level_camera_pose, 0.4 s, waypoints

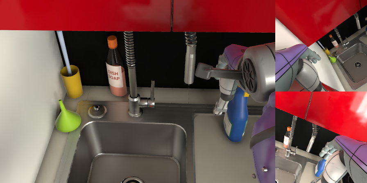R 128 433 441, -17 97 19, 22 -15 96, 65, tips 15 7 124, 21 87 126, 4 87 125, -12 86 122. L -308 295 311, 0 100 0, -9 0 -100, 96, tips 15 12 123, 21 -106 124, 4 -106 125, -13 -107 122. Camera 884, -4 69 72, 100 5 0
R532608360483597519522485596065t500500500i500500500m500500500r500500500 L423574328500600500491500400096t500500500i500500500m500500500r500500500

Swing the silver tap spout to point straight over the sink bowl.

R534610361469586541537472588052t500511500i500494500m500496500r500497500
